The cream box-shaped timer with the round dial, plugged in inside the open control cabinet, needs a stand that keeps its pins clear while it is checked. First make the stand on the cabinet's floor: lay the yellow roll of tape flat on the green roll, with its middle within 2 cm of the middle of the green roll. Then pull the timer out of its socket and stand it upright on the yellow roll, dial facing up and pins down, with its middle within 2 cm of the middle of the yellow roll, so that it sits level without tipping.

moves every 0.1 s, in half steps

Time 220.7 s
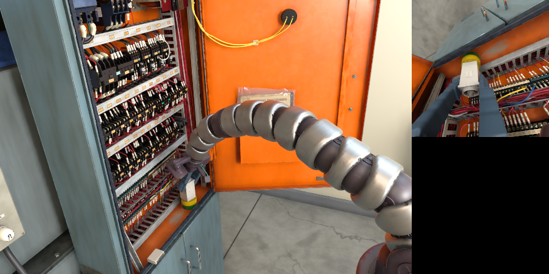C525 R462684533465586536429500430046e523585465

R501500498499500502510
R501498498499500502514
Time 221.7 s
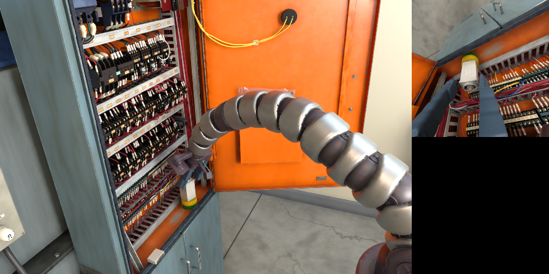C525 R465676528464586536429500430064e526576462

R553424437
R558438434
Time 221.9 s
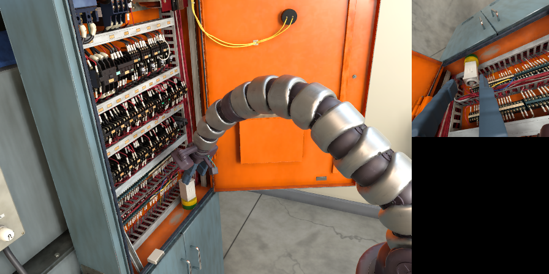C525 R470667521464586536429500430064e532565457

R548452444
R539466455
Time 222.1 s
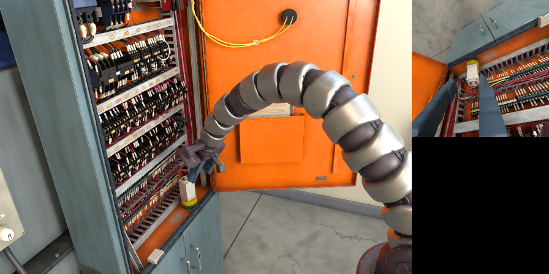C525 R475663516464586536429500430064e537557452

R520480475
hold
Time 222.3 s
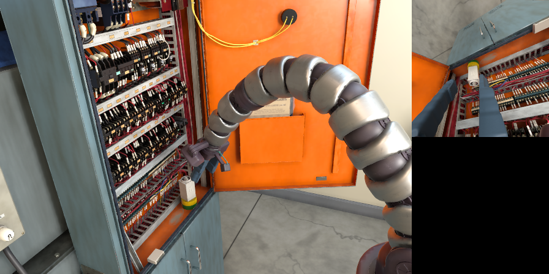C525 R479660512464586536429500430064e539554450

hold
hold
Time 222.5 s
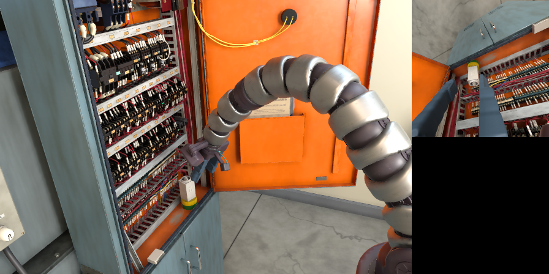C525 R478660512464586536429500430064e538555450

hold
R503496497
